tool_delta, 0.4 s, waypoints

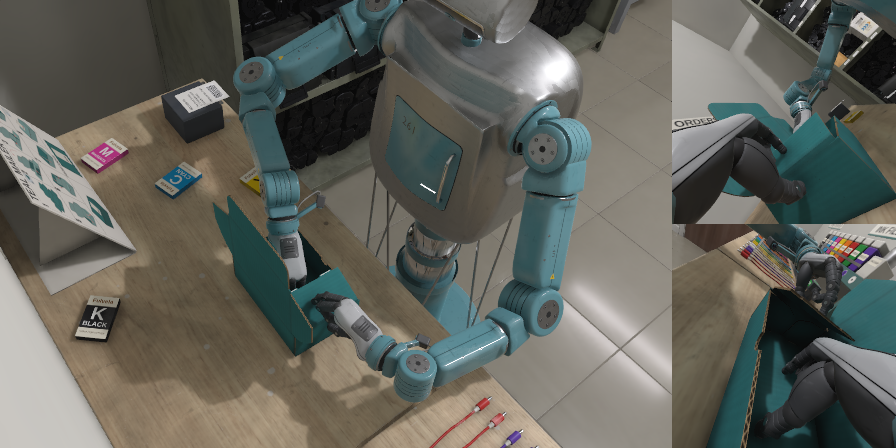R -27 1152 767, 0 100 -1, 19 -1 -98, 52, tips 15 -1 125, 15 88 128, 6 45 63. L 36 1081 660, -56 68 48, 51 74 -44, 30, tips 15 -16 124, 15 -79 125, 6 -43 74. Base. Camera 1169, 4 77 63, 100 -5 0

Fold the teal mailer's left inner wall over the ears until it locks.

R500495516501500500485t501508501i500499500m500500500 L499497503492501501470t502471493i503529493m500500497 B500500500
